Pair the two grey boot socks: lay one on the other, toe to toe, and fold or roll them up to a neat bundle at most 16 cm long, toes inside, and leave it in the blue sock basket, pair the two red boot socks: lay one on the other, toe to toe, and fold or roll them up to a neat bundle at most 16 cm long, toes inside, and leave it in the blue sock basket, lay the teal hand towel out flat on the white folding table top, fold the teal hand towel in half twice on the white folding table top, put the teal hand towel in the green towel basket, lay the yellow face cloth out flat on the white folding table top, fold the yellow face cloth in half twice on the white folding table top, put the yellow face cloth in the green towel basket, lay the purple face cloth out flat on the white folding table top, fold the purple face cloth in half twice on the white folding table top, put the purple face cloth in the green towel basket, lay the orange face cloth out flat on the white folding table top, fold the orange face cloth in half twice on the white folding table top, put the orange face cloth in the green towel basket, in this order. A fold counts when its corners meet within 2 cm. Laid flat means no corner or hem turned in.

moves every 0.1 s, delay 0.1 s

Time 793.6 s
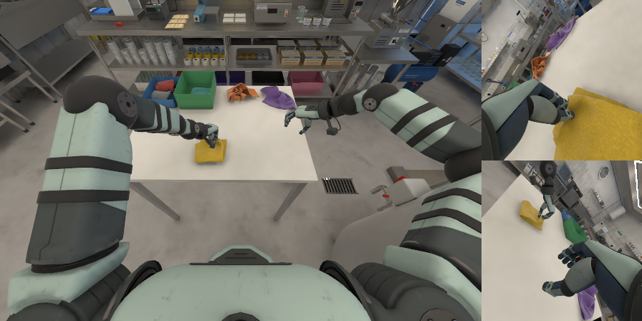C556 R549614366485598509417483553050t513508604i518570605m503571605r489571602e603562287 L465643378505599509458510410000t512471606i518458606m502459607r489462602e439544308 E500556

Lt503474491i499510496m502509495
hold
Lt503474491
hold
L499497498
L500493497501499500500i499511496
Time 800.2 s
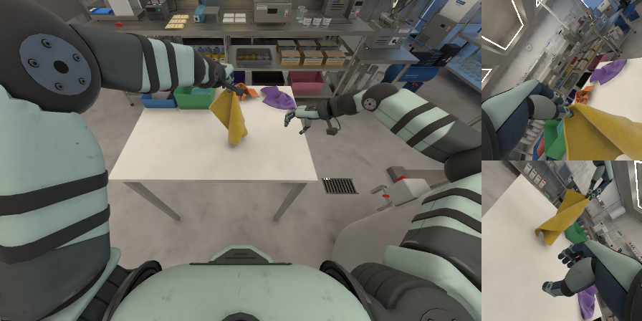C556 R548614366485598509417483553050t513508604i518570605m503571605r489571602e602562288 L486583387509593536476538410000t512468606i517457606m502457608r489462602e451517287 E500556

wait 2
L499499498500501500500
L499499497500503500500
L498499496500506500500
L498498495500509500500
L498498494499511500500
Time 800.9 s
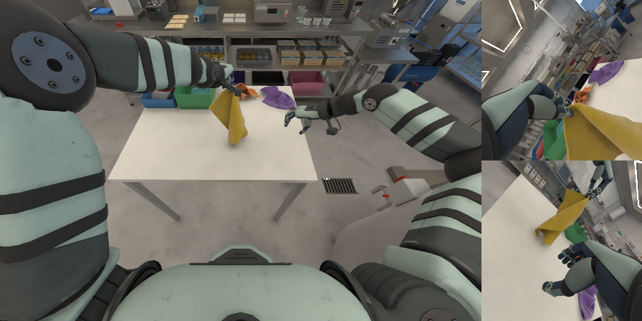C556 R548614366485598509417483553050t513508604i518570605m503571605r489571602e602562288 L486583386511593536472537411000t512468606i517457606m502457608r489462602e450517287 E500556

L498497493499513500500
L498498492499514500500
L498498492500514500500
L499498493500514500500
L499497493499513500500
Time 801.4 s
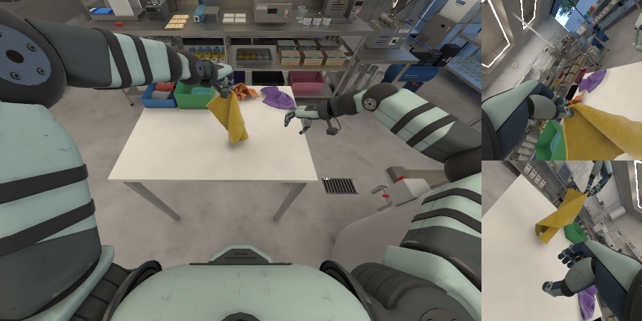C556 R548614366485598509417483553050t513508604i518570605m503571605r489571602e602562288 L486582383518593532453536420000t512468606i517457606m502457608r489462602e442517288 E500556

L498498493499513500500
L498498493499514500500
L498498493500514501500
L499498493500514501500
L499498492499514500500
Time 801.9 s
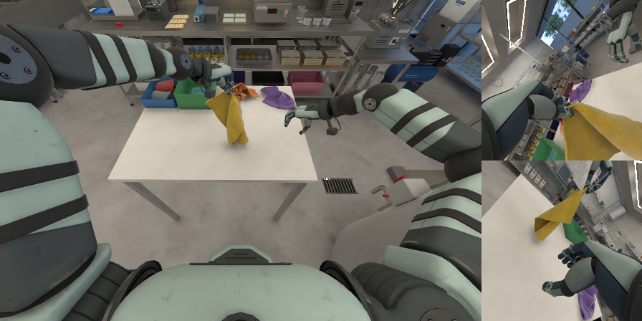C556 R549614366485598509417483553050t513508604i518570605m503571605r489571602e603562288 L486581380524594526434535434000t512468606i517457606m502457608r489462602e435520290 E500556

L499498493499513500500
L499497493499513500500
L499497493499513500500
L499498493499514500500
L499498493500514500500
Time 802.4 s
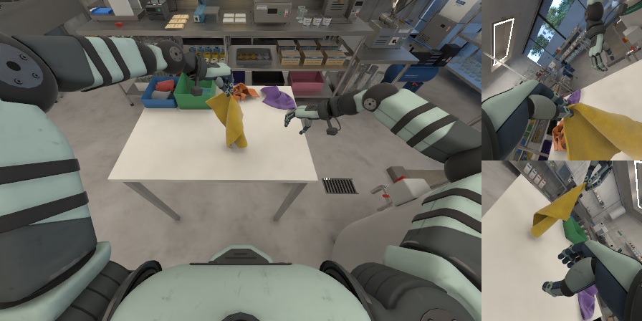C556 R549614366485598509417483553050t513508604i518570605m503571605r489571602e603562288 L486581377528594518419534451000t512468606i517457606m502458608r489462602e430524294 E500556

L499498493500514500500
L499497493499513500500
L499498493499513501500
L499498492499514501500
L500498492499514500500
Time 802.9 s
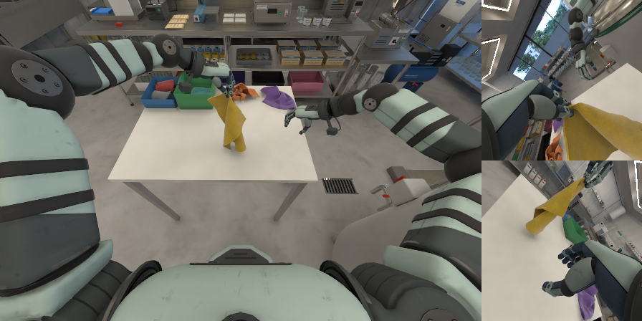C556 R549614366485598509417483553050t513508604i518570605m503571605r489571602e603562287 L486580373531595510409532472000t513468606i517457606m502458608r489462602e427531299 E500556

L500498493500513500500
L499498494500512500500
L499498494499510500500
L499499495499507500500
L499499496500505500500
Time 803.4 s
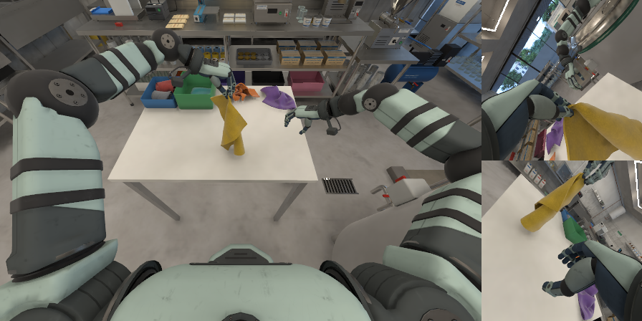C556 R549614366485599509417483553050t513508604i518570605m503571605r489571602e603562287 L485579370531595502405532493000t513468606i517457606m502458608r489462602e426541305 E500556

hold
hold
hold
hold
L500500497
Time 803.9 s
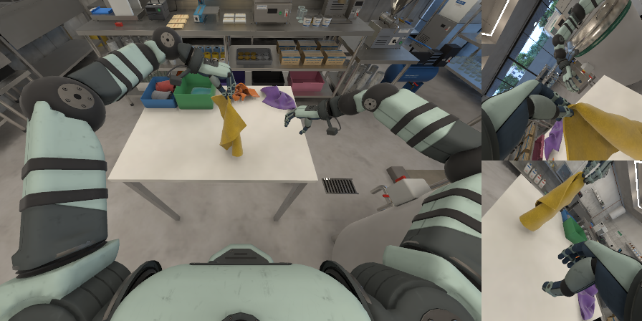C556 R549614366485598509417483553050t513508604i518570605m503571605r489571602e603562287 L485579370531595500405531497000t513468606i517457606m502458608r489462602e426543306 E500556

hold
hold
L500499497
hold
hold
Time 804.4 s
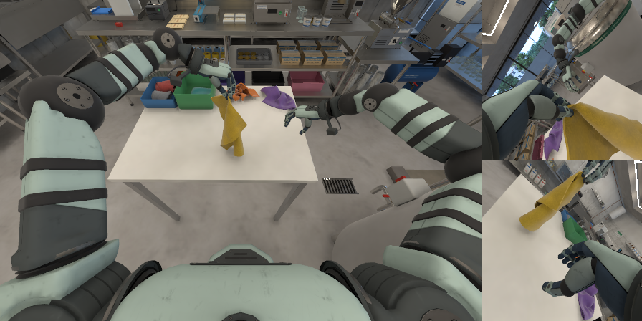C556 R549614366485598509417483553050t513508604i518570605m503571605r489571602e603562287 L486579370531595500405531497000t513468606i517457606m502458608r489462602e426542306 E500556

hold
hold
hold
hold
hold
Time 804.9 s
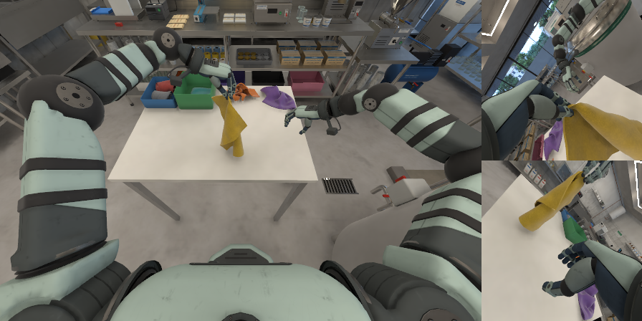C556 R549614366485598509417483553050t513508604i518570605m503571605r489571602e603562287 L486579370531595500405531497000t513468606i517457606m502458608r489462602e426542306 E500556

hold
hold
hold
hold
hold
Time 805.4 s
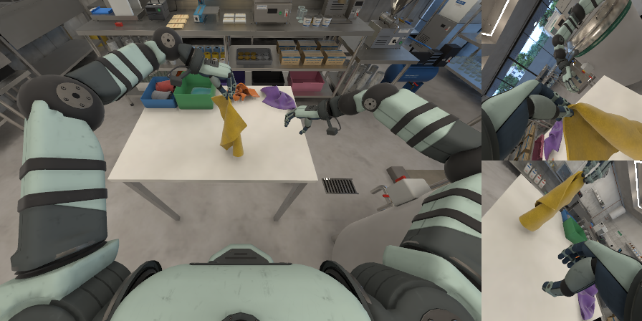C556 R549614366485598509417483553050t513508604i518570605m503571605r489571602e603562287 L486579370531595500405531497000t513468606i517457606m502458608r489462602e426542306 E500556

hold
hold
hold
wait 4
R498499499499501501500t500502500i500499500m500499500r500499500
R496498499497502503500t500505500i500495500m500495500r500496500
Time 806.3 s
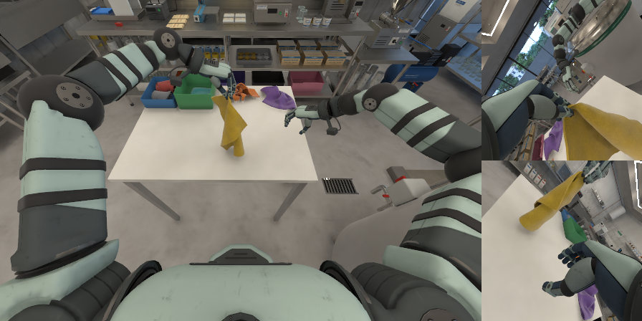C556 R549614366485598509417483553050t513508604i518570605m503571605r489571602e603562287 L486579370531595500405531497000t513468606i517457606m502458608r489462602e426542306 E500556

R492497500494503505500i500498500m500499500r500495500
R488496501492505507500t500510500i500495500m500498500
R485495502490507510500t500502500i500498500m500498500
R484495501488508511500t500504500i500497500
R484495501487508512500t500497500i501500500
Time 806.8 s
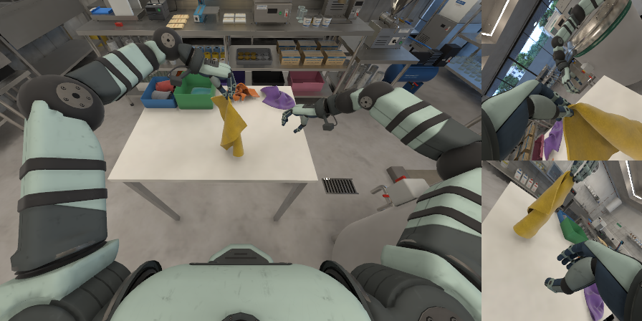C556 R544613367475597499424481561039t513515604i518566605m503568605r489566602e601564290 L486579370531595500405531497000t513468606i517457606m502458608r489462602e426542306 E500556

R483495501487508512500i500501500
R483495502488508512500i500501500
R483495501488508512500t500499500
R483495501487508512500
R483495501487508512500
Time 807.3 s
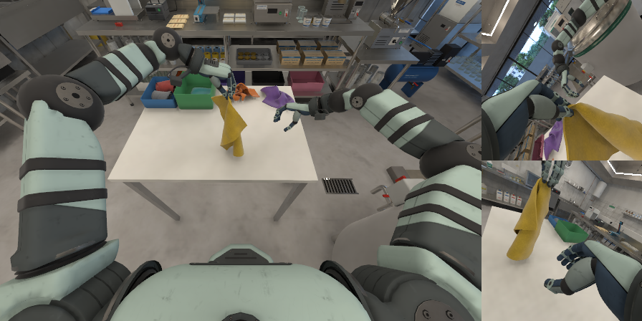C556 R535610368453587483438481576040t513513604i518566605m503566605r489566602e598567293 L486579369531595500405531497000t513468606i517457606m502458608r489462602e426542306 E500556

R484495501488508511500
R483496500488508511500e495516506
R483496500488508512500
R483496500487508512500
R483495501487508512500
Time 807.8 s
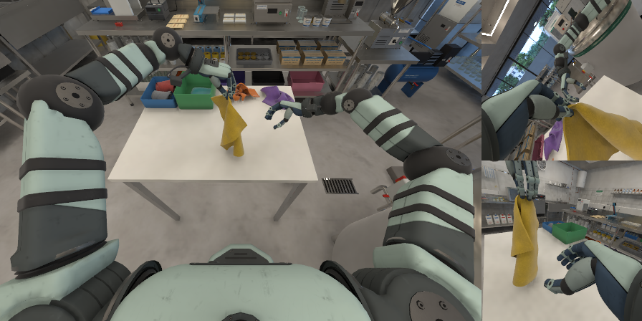C556 R525608369433569474454488588040t513513604i518566605m503566605r489566602e596574295 L486579369531595500405531497000t513468606i517457606m502458608r489462602e427542305 E500556

R483495500487508512500
R483496500488508512500
R483496500488508512500
R485497499489507510500
R487497499490506509500
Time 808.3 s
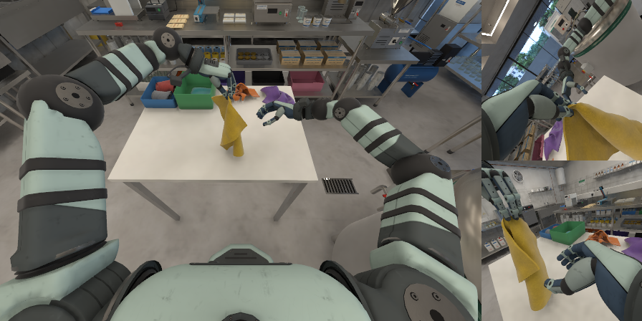C556 R516605370416546472469501595040t513513604i518566605m503566605r489566602e595581296 L486579369531595500405531497000t513468606i517457606m502458608r489462602e426542305 E500556

R490497499493504507500
R494498499496503504500
R497499499498501502500
hold
hold
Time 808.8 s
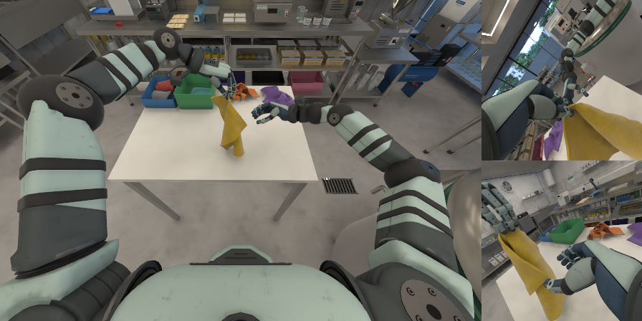C556 R512604370410533473475509596040t513513604i518566605m503566605r489566602e594585296 L486579369531595500405531497000t513468606i517457606m502458608r489462602e427542305 E500556

hold
hold
hold
R499499499
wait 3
R498500498t500504500i500497500m500496500r500496500
R495500497t500505500i500495500m500495500r500495500
R491502496t500501500i500499500m501500500
R489503495t500506500i500497500m500499500
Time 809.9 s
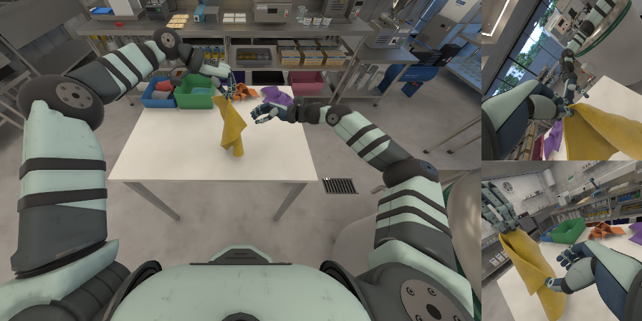C556 R510604370410533473475509596034t513516604i518562605m503562605r489562602e594585296 L486579369531595500405531497000t513468606i517457606m502458608r489462602e426542306 E500556

R486504494t499500500i500499500m500498500
R485505494t500502500m500499500
R485506494t500508498i500494499m500496499
R485505494t500501500i500499500m500499500
R485504494t500499500
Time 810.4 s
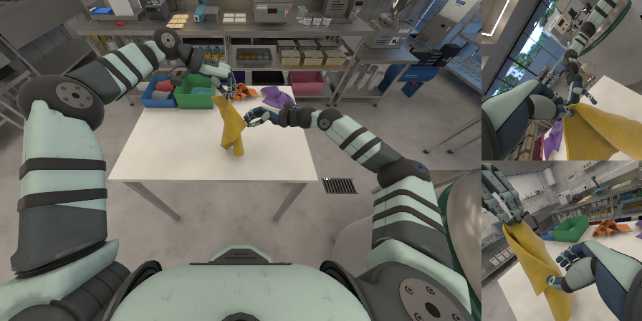C556 R503607367410533473475509596026t513521604i518559605m503560605r489561602e592587297 L486579369531595500405531497000t513468606i517457606m502458608r489462602e427542306 E500556

R487504494
R490503495
R494501497
hold
hold
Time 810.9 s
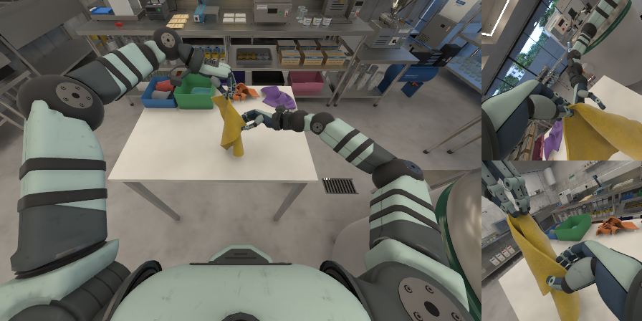C556 R498609366410533473475509596029t513519604i518560605m503560605r489561602e590589298 L486579369532595500405531497000t513468606i517457606m502458608r489462602e427542306 E500556

hold
Rt500503500i500497500m500497500r500496500
Rt500504500i500495500m500495500r500495500
Rm500495500r500494500
Rt500504500i500495500m500495500r500494500
Rt500503500i500495500m500495500r500494500
Rt500503500i500495500m500495500r500494500
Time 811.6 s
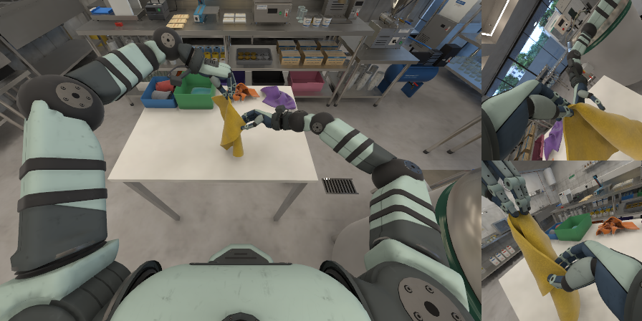C556 R498609366410533473475509596020t513522604i518555605m503555605r489555602e590589298 L486579369531595500405531497000t513468606i517457606m502458608r489462602e427542306 E500556

Rt500503500i500495500m500495500r500494500
Rt500503500i500495500m500495500r500494500
Rt500504500i500495500m500495500r500494500
Rt500504500i500495500m500495500r500494500
Rt500504500i500495500m500495500r500494500
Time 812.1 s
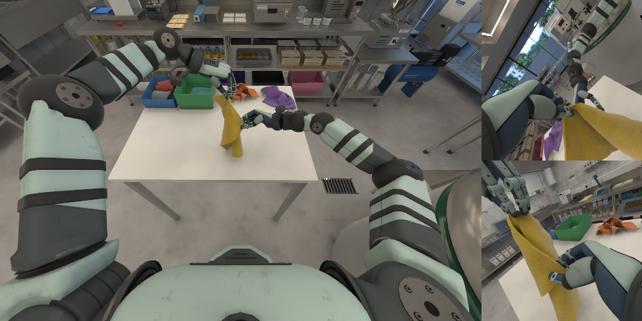C556 R498609366410533473475509596008t513527604i518548605m503548605r489546603e590589298 L486579369532595500405531497000t513468606i517457606m502458608r489462602e427542306 E500556

Rt500504500i500494499m500495499r500494499
Rt500504500i500494499m500494500
Rt500505500i500494499m500495500
Rt499507500m500495500
Rt500507498i499496499m500497498
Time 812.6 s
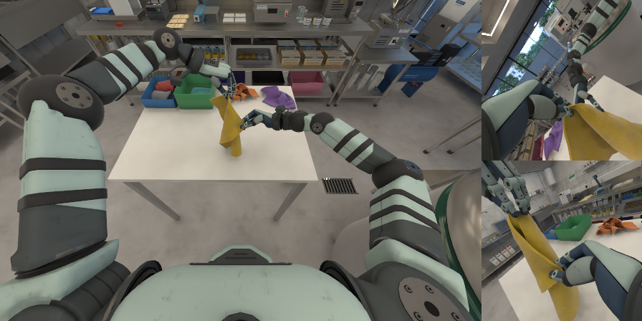C556 R498609366410533473475509596001t513529605i518543606m503541606r489538602e590589298 L486579369531595500405531497000t513468606i517457606m502458608r489462602e427542306 E500556

Rt501515495i498492497m501495497
Rt502521492i498488495m501492496
Rt502523491i499488494m501492496
Ri499488495
R499500498
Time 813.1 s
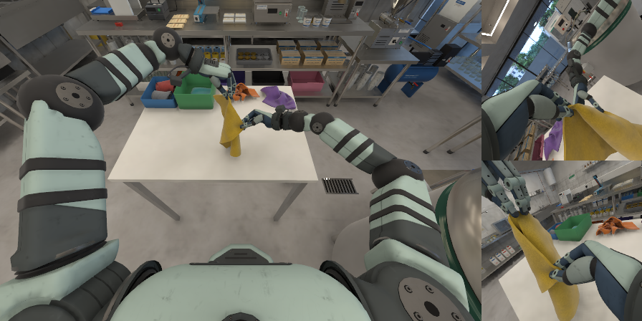C556 R498608366410533473475509596000t512530606i517542605m503540606r489538602e590589298 L486579369531595500405531497000t513468606i517457606m502458608r489462602e427542306 E500556

hold
R499500498
R499500499
R498500499
hold
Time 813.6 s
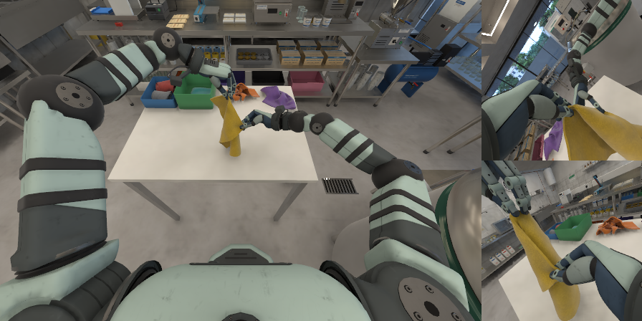C556 R498609366410533473475509596000t512530605i515541605m503540606r489538602e590589298 L486579369531595500405531497000t513468606i517457606m502458608r489462602e427542306 E500556

hold
R499499498
hold
R499500498
hold
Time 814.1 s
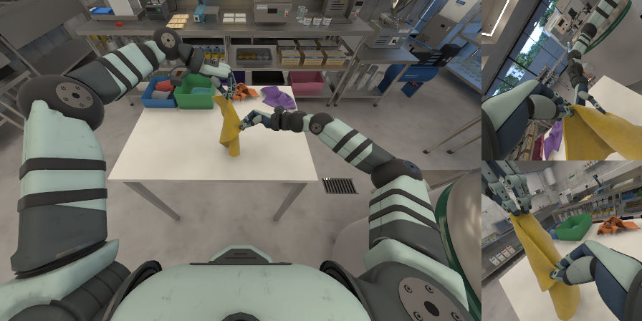C556 R497609366410533473475509596000t512530605i515541605m503540606r489538602e590589298 L486579369531595500405531497000t513468606i517457606m502458608r489462602e427542306 E500556

hold
hold
hold
hold
hold
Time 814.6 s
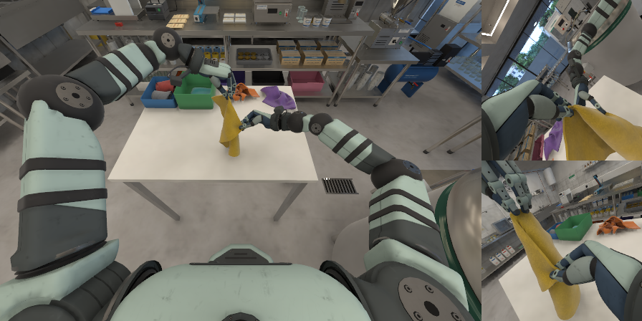C556 R497609365410533473475509596000t512530605i515541605m503540606r489538602e590589298 L486579369531595500405531497000t513468606i517457606m502458608r489462602e427542306 E500556

hold
hold
hold
hold
hold
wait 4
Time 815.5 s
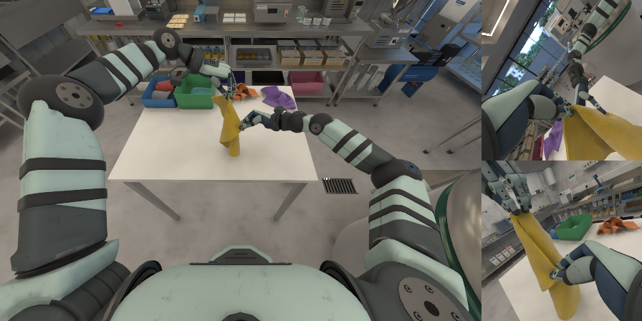C556 R497609365410533473475509596000t512530605i515541605m503540606r489538602e590589298 L486579369531595500405531497000t513468606i517457606m502458608r489462602e427542306 E500556

hold
hold
hold
R501499500501501499500 L500499499500499500500
R502498502502501498500 L500499500501497500500
R504496504505501495500e498497502 L500500502501495499500
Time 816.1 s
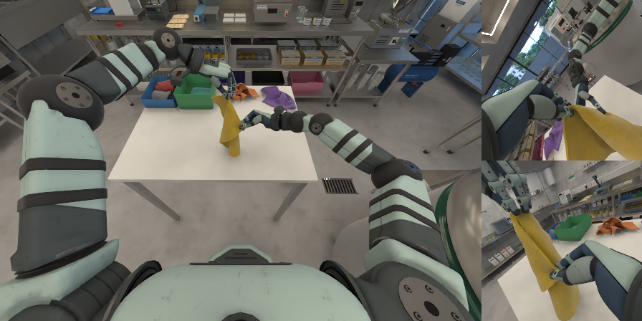C556 R497609366410534474476509597000t512530605i515541605m503540606r489538602e590589298 L486579370532595501405532496000t513468606i517457606m502458608r489462602e427542305 E500556

R506494506508501493500 L500500504501493498500
R508492509510501491500 L499499506501490498500
R510491511511501490500 L499499507502489498500
R510490510511501490500 L500499507502489498500
R510491510511502490500 L500500507502488498500
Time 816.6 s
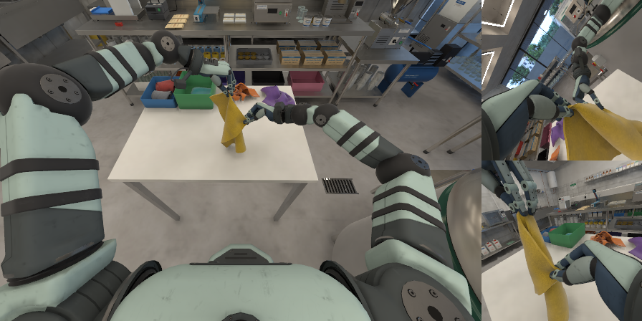C556 R502606371416551482477497597000t512530605i515541605m503540606r489538602e590584299 L486579374534594508408535482000t513468606i517457606m502458608r489462602e427537303 E500556

R510490510511502490500 L500500507502488498500
R510490510511501489500 L499500507502489497500
R510489510511501489500 L500500508502489497500
R509489509511502490500 L500501508502489498500
R510488509511502490500 L501500507502489498500
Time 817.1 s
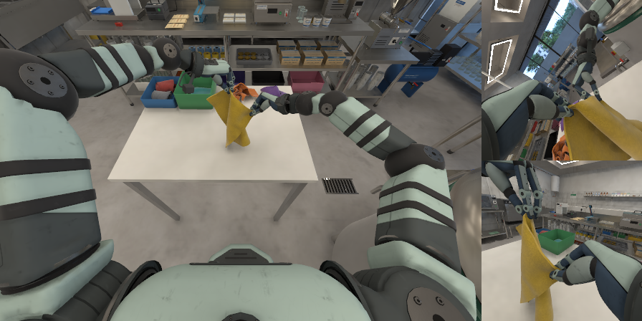C556 R508602377427568496478482596000t512530606i515541605m503540606r489538602e590577300 L486580379536592518415540465000t513468606i517457606m502458607r489462602e428532299 E500556

R511487508512501490500 L500501507502488497500
R510486508512501490500 L500501507502488497500
R508486508511501490500 L500501507502489498500
R507487509511502489500 L501501508502489498500
R507487509511502489500 L500501508502488497500
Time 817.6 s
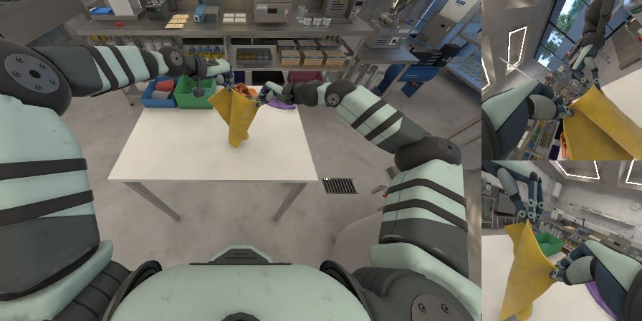C556 R513596383441580512475467591000t512530606i515541605m503540606r489538602e591570299 L486580384535589528426545450000t513468606i517457606m502458607r489462602e430528297 E500556

R505487508511501490500e496494502 L500501507502488497500
R505486507511501490500e496494502 L500501507502488498500
R504486507511502490500e495494503 L501501508502489498500
R503485508512502490500e495491502 L501501508502489498500
R502486508512501489500e494491503 L500501508502489497500
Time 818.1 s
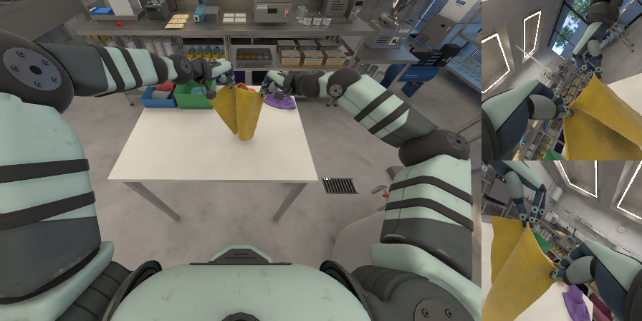C556 R517589389458585531470455584000t512530606i514541605m503540606r489538602e590566300 L487581389532587538440550437000t513467606i517457606m502458607r489462602e433525296 E500556

R501486508511501489500 L500500507502489497500
R501486507510501491500 L501500506501489498500
R501489506509501492500 L500501505501491498500
R500491504507501495500 L501500504501494499500
R499494502504501497500 L500501502501496499500
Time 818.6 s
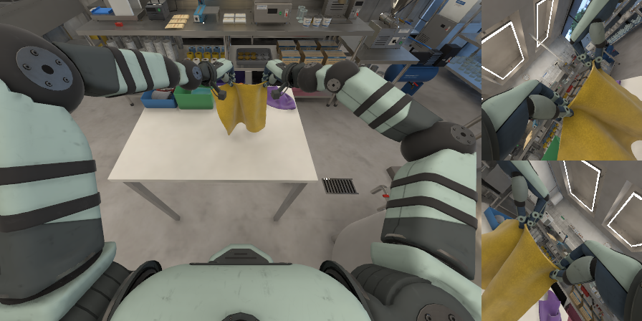C556 R518583393473584547463446576000t512530606i514541605m503540606r489538602e588561300 L487582394528584546455554429000t513467606i517457606m502458607r489462602e437525295 E500556

hold
R500498499501500499500 L499500499500499500500
hold
R500499498
hold
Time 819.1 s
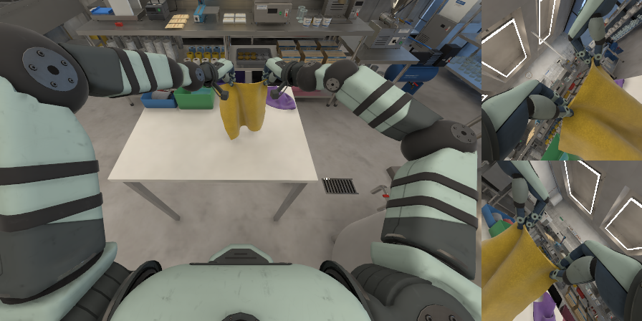C556 R519582394475584549462445574000t512530606i514541605m503540606r489538602e587561300 L487582394527584547457554428000t513467606i517457606m502458607r489462602e438525296 E500556

hold
L499499499
hold
L499499499
hold
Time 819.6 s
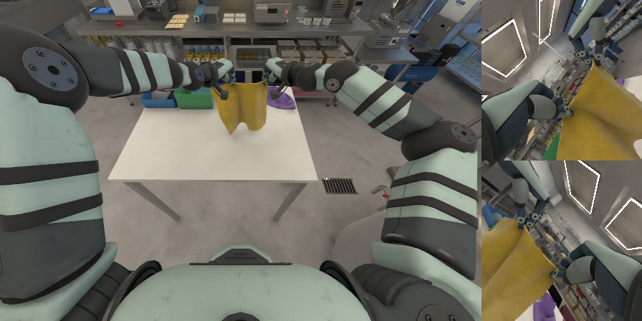C556 R519582394475584549462445574000t512530606i514541605m503540606r489538602e587561300 L487582394527584547457554428000t513467606i517457606m502458607r489462602e438525296 E500556

hold
hold
R499499499
hold
hold
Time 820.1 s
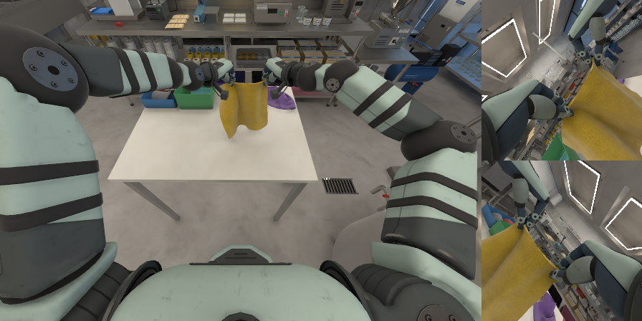C556 R519582394475584549462445574000t512530606i514541605m503540606r489538602e587561300 L487582394527584547457554428000t513467606i517457606m502458607r489462602e438525296 E500556

hold
hold
hold
hold
hold
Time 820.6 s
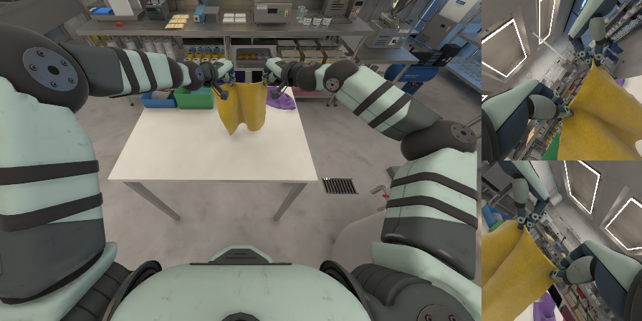C556 R519582394475584549462445574000t512530606i514541605m503540606r489538602e587561300 L487582394527584547457554428000t513467606i517457606m502458607r489462602e438525296 E500556

hold
hold
hold
hold
hold
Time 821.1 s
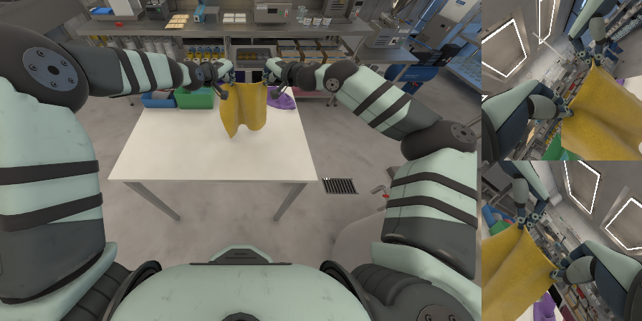C556 R519582394475584549462445574000t512530606i514541605m503540606r489538602e587561300 L487582394527584547457554428000t513467606i517457606m502458607r489462602e438525296 E500556

hold
hold
hold
hold
hold
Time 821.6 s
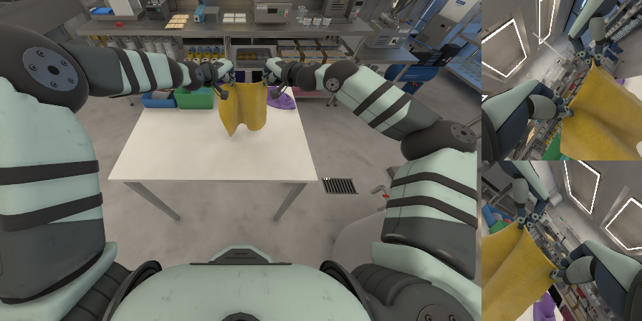C556 R519582394475584549462445574000t512530606i514541605m503540606r489538602e587561300 L487582394527584547457554428000t513467606i517457606m502458607r489462602e438525296 E500556

hold
hold
hold
hold
hold
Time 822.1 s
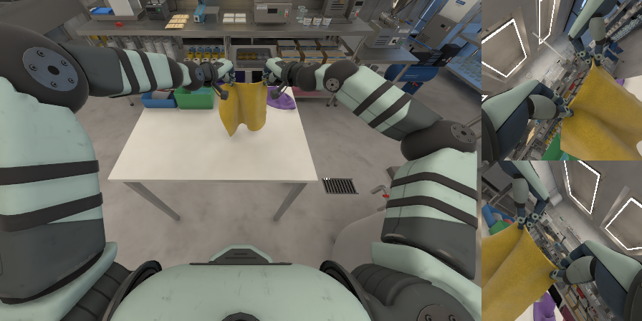C556 R519582394475584549462445574000t512530606i514541605m503540606r489538602e587561300 L487582394527584547457554428000t513467606i517457606m502458607r489462602e438525296 E500556

hold
hold
hold
hold
hold
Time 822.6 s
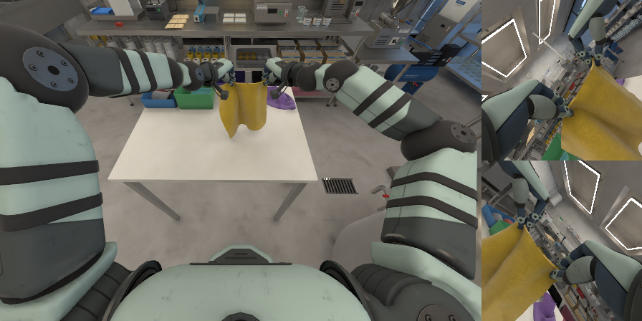C556 R519582394475584549462445574000t512530606i514541605m503540606r489538602e587561300 L487582394527584547457554428000t513467606i517457606m502458607r489462602e438525296 E500556

hold
hold
hold
hold
hold
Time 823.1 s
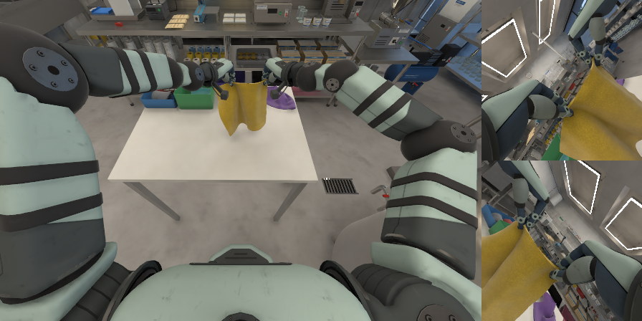C556 R519582394475584549462445574000t512530606i514541605m503540606r489538602e587561300 L487582394527584547457554428000t513467606i517457606m502458607r489462602e438525296 E500556

hold
hold
hold
hold
hold
